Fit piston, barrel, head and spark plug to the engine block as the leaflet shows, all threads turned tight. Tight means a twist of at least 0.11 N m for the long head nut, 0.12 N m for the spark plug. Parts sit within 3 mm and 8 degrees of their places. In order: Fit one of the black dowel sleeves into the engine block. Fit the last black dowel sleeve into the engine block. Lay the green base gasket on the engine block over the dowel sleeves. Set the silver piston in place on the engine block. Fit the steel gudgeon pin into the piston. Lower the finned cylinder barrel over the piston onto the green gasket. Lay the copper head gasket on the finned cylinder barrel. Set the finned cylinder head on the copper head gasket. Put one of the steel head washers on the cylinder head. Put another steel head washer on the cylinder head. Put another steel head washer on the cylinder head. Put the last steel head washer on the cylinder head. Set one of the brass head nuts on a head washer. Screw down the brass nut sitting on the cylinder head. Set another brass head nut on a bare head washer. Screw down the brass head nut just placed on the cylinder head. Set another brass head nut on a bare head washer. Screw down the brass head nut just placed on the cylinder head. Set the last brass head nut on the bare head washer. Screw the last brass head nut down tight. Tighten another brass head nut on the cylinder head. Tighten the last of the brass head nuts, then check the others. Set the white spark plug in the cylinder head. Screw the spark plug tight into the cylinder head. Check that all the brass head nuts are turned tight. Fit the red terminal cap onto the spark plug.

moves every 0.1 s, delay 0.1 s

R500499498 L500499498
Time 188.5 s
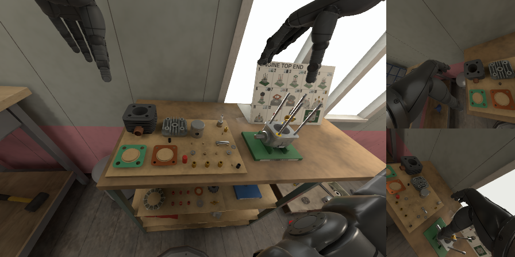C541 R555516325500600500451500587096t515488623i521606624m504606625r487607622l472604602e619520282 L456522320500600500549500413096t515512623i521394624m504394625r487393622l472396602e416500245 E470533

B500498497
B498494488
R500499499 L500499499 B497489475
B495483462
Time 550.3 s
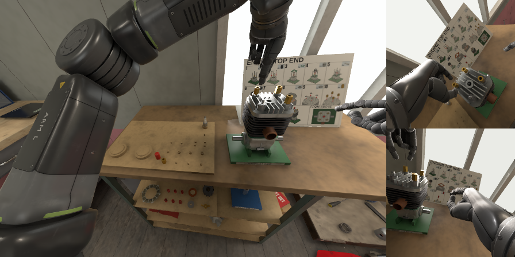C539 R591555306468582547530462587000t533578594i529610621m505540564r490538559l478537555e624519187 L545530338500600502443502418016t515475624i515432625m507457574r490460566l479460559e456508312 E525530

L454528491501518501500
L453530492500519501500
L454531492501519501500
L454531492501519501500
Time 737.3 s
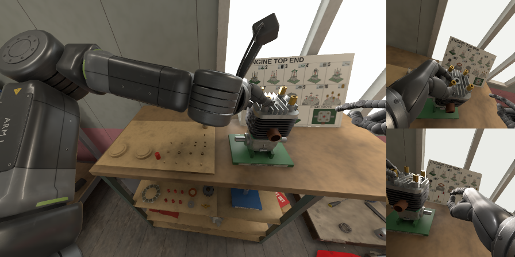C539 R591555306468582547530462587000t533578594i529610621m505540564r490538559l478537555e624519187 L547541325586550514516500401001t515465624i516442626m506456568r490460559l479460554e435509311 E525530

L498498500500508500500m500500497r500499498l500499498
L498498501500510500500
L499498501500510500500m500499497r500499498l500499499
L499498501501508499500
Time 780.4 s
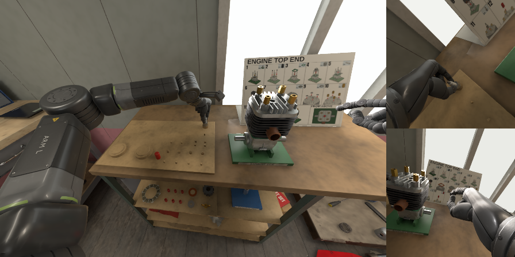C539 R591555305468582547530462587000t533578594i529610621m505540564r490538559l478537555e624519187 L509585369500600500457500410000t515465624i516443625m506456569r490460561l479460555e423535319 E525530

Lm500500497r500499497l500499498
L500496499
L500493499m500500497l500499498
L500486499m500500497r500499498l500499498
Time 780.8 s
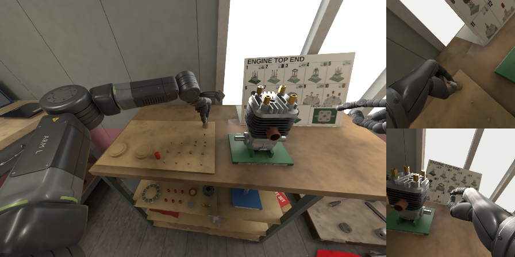C539 R591555305468582547530462587000t533578594i529610621m505540564r490538559l478537555e624519187 L509584369500600500457500410000t515465624i516443625m507456565r490459558l478459552e423534319 E525530

L500479498
L504471495500497500500
L511465490500494500500m500499499r499498499
L517460486500491500500
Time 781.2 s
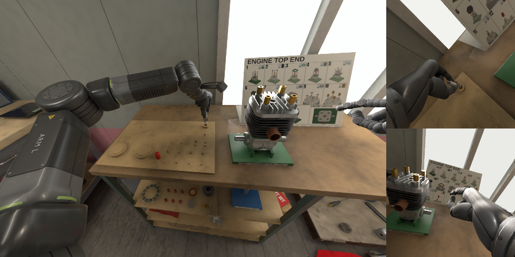C539 R591555305468582547530462587000t533578594i529610621m505540564r490538559l478537555e624519187 L510576368500600500459500409000t515465624i516443625m507456563r490458556l478458551e424532318 E525530

L522456482500489500500e527471497
L523454481500488500500
L524453480500488500500
L523454481500488500500
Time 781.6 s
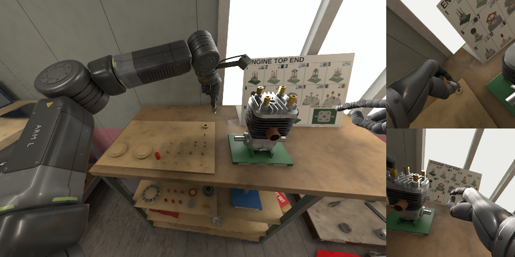C539 R591555306468582547530462587000t533578594i529610621m505540564r490538559l478537555e624519187 L520557360501600500475500403001t515465624i516443625m507455563r490457555l478458551e437519317 E525530

L524453480500488500500
L523453480500488501500
L523454480500488500500e540471483
L523453481500488500500
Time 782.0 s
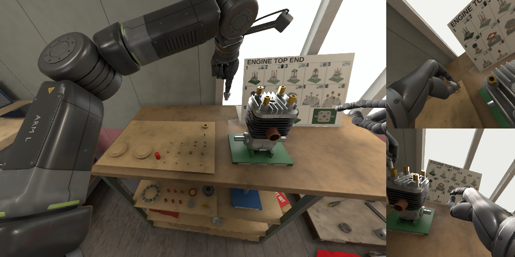C539 R591555306468582547530462587000t533578594i529610621m505540564r490538559l478537555e624519187 L530538352500600500492500400001t515465624i516443625m507455563r490457555l478458551e452508312 E525530

L523453481500488500500
L525458479500488500500
L529464476500487500500
L532479473500487500500
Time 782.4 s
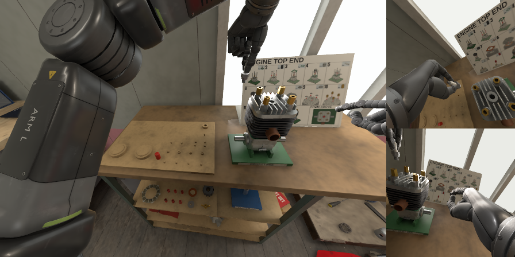C539 R591555306468582547530462587000t533578594i529610621m505540564r490538559l478537555e624519187 L539523346500600500507500400001t515465624i516443625m507455563r490457555l478458551e465502305 E525530

L536498470501488500500
L533516473501491500500e536505483
L525523480500493500500e526507489
L514523488
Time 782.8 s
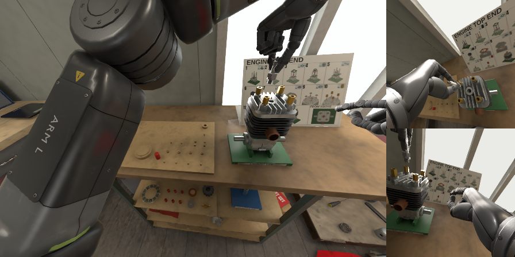C539 R591555306468582547530462587000t533578594i529610621m505540564r490538559l478537555e624519187 L553524335500600501522501402001t515465624i516443625m507455563r490457555l478458551e483500296 E525530

L505522494500498500500
L499516498
L498508500
hold
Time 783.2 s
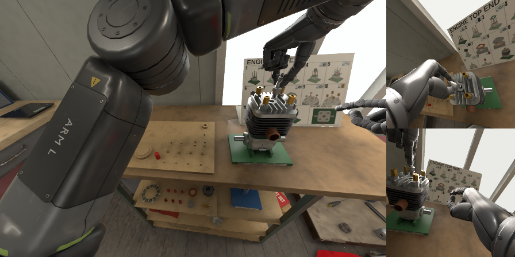C539 R591555306468582547530462587000t533578594i529610621m505540564r490538559l478537555e624519187 L556532333500600500525500403001t515465624i516443625m507455563r490457555l478458551e486503296 E525530

hold
hold
hold
L497502500
L496505500
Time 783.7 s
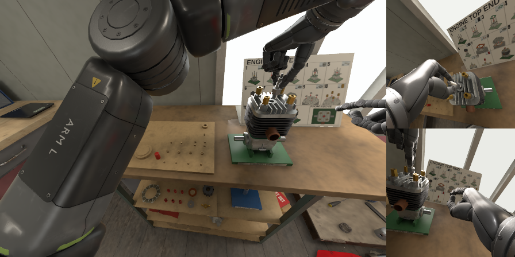C539 R591555306468582547530462587000t533578594i529610621m505540564r490538559l478537555e624519187 L556532333500600500525500403001t515465624i516443625m507455563r490457555l478458551e485503297 E525530

L496505500
hold
hold
hold
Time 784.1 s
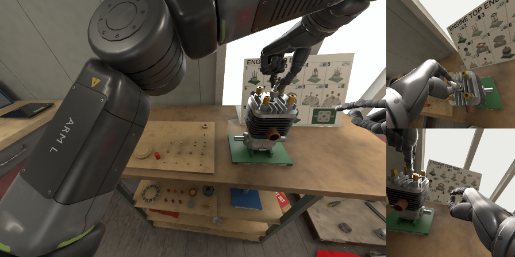C539 R591555306468582547530462587000t533578594i529610621m505540564r490538559l478537555e624519187 L555534333500600500525500403001t515465624i516443625m507455563r490457555l478458551e484504298 E525530

L499501499
L499504500
L499507500
L498506500
L498504499
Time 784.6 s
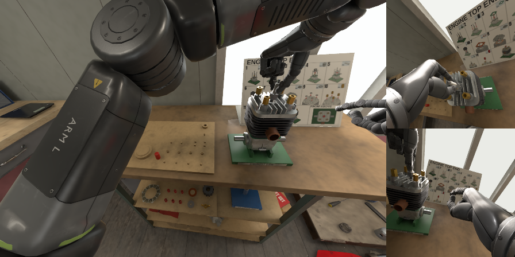C539 R591555306468582547530462587000t533578594i529610621m505540564r490538559l478537555e624519187 L555536333500600500525500403001t515465624i516443625m507455563r490457555l478458551e484504299 E525530

hold
hold
hold
L499500500500504500500
L499500500500508500500t503484494i502514495
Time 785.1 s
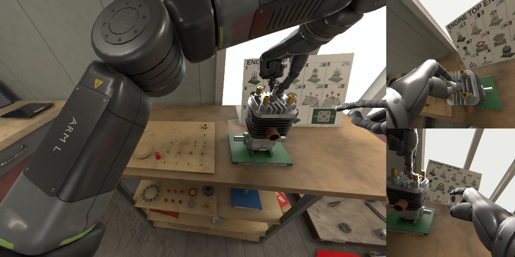C539 R591555306468582547530462587000t533578594i529610621m505540564r490538559l478537555e624519188 L555537333500600500523500403001t515465624i516443625m507455563r490457555l478458551e484505300 E525530

L499500500500514499500
L499500500500519499500
L499500500500524500500e479500511
L499500500500527500500
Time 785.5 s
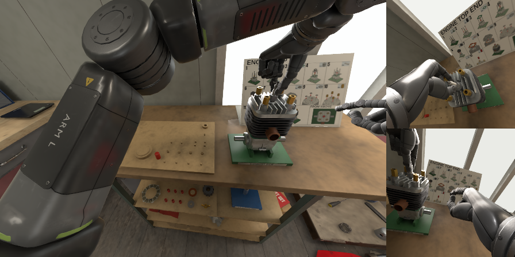C539 R591555306468582547530462587000t533578594i529610621m505540564r490538559l478537555e624519188 L555537333500600500504500400001t515465624i516443625m507455563r490457555l478458551e479505302 E525530

L500500500500528500500
L500500500500528500500
L500500500500525500500
L499500500500520499500e486506509
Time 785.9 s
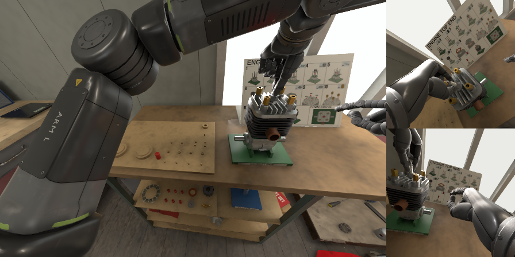C539 R591555306468582547530462587000t533578594i529610621m505540564r490538559l478537555e624519188 L556537333500600500467500406001t516465624i516443625m507455563r490457555l478458551e471506307 E525530

L499500500500515499500
L499500500500510500500
L500500500500505500500
L500500500500502500500
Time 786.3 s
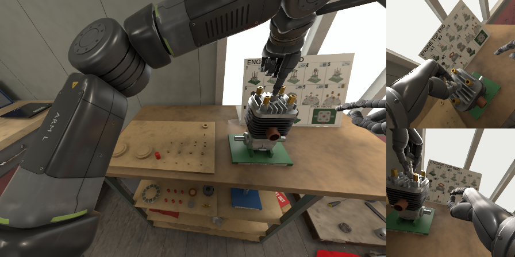C539 R591555306468582547530462587000t533578594i529610621m505540564r490538559l478537555e624519187 L556537333500600501450500414001t516465624i516444625m507455563r490457555l478458551e466508310 E525530

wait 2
Lt501487496i502511496
Lt500496499i500504499
Lt500501500i500499500
Lt500501500i500499500
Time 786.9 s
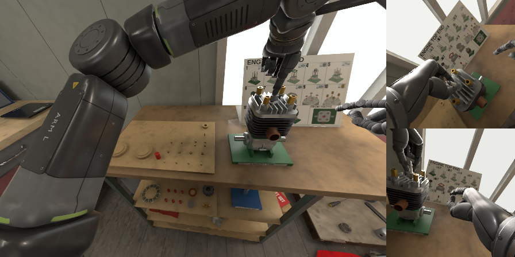C539 R592555306468582547530462587000t533578594i529610621m505540564r490538559l478537555e624519187 L556537333500600500449500414002t515466624i516443625m507455563r490457555l478458551e466509310 E525530

Lt501501500i500498500
Lt501501500i500497500
Lt500503500i499496500
Lt500504500
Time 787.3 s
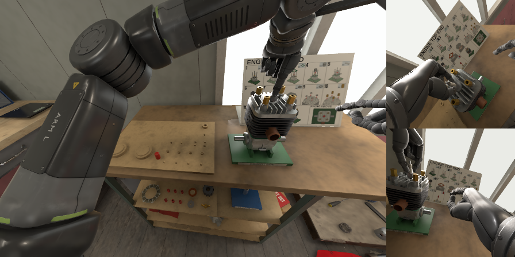C539 R591555306468582547530462587000t533578594i529610621m505540564r490538559l478537555e624519187 L556537333500600500449500414007t516469624i516440625m507455563r490457555l478458551e466509310 E525530

Lt500502500i499497500m500500501r500501501l500500501
Li500497500m500501505r500502504l501502503
Lm500501504l501503504
L498499499m500501507r500501506l500501504
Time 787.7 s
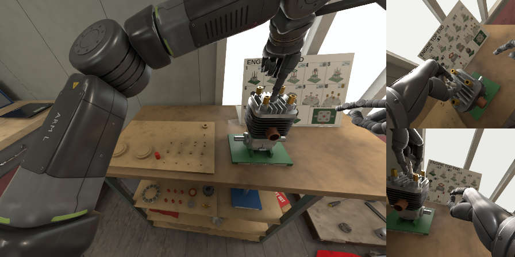C539 R591555306468582547530462587000t533578594i529610621m505540564r490538559l478537555e624519187 L556537333500600500449500414010t516471624i515436625m507456566r490459558l478459553e466509310 E525530

L498498499m499500504l500501503
L498496499t499500500m499499504r500500502
L497494499m500500502r500500502l501500502
L493495501m500500502r500500502
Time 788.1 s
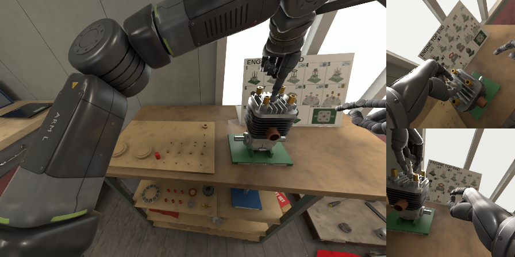C539 R591555306468582547530462587000t533578594i529610621m505540564r490538559l478537555e624519187 L555536333500600501449500414011t515471624i516436625m506456571r490459563l478461557e465508310 E525530

L487497504m500500502r500500502l500500502
L483499499m500500502r500500502
L485499490l500500501
L505498481l501500501e506494495
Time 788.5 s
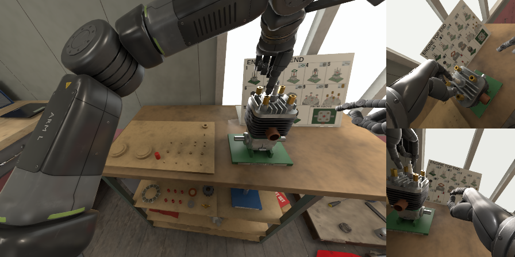C539 R591555306468582547530462587000t533578594i529610621m505540564r490538559l478537555e624519187 L551536333500600500449500414010t515471624i516436625m506456573r490459565l478461559e462508311 E525530

L525499480m500500501e526494490
L533500497t500503501e534500491
L529500513i501506499e529506495
L499499528e503506504
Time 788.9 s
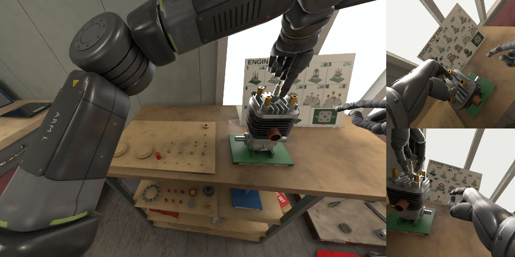C539 R591555306468582547530462587000t533578594i529610621m505540564r490538559l478537555e624519187 L560535330500600500449500414011t515471624i515434625m506456574r490459566l479461560e468507308 E525530

L472499525e478504510
L462499504
L469500484
L496499473t489497499
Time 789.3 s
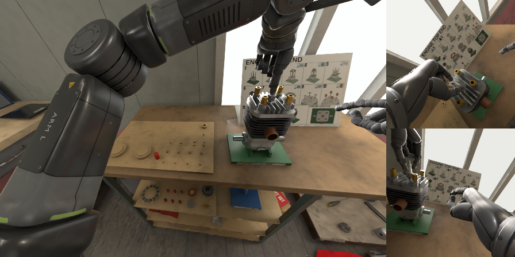C539 R591555306468582547530462587000t533578594i529610621m505540564r490538559l478537555e623519188 L552536335500600501449500414012t519473625i515436625m506456574r490459566l479461560e463508311 E525530

L525499474t498499499
L535500494
L530500512e528505495
L499499527e500505503
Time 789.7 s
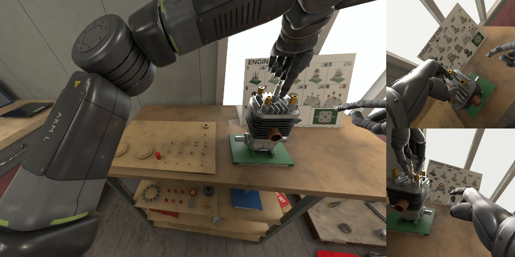C539 R591555306468582547530462587000t533578594i529610621m505540564r490538559l478537555e624519187 L560536330500600500449500414011t514471624i515434625m506456574r490459566l479461560e469507308 E525530

L472498524e477503509
L461498504e466499509
L469499484e474495503
L496499474t490498500i500499500
